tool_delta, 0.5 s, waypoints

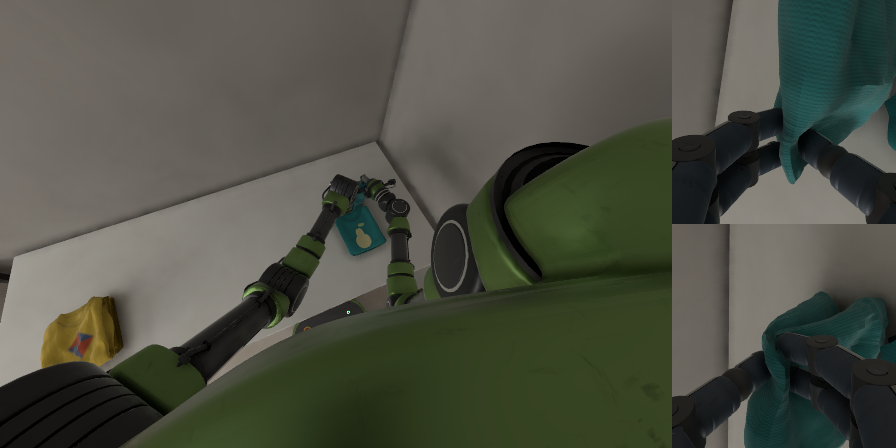R 118 789 553, -27 70 66, 45 70 -55, 2, tips 0 -14 146, 12 4 147, -12 5 147. L -7 789 499, -28 71 65, 42 70 -58, 2, tips 0 14 145, 12 -6 148, -12 -5 147. Base. Camera 963, 0 90 43, 100 0 0

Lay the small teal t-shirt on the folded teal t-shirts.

R498520488499499500498t500529485i500479488m500478487 L498521490500500500498t500474486i500523487m500522488 B500500500
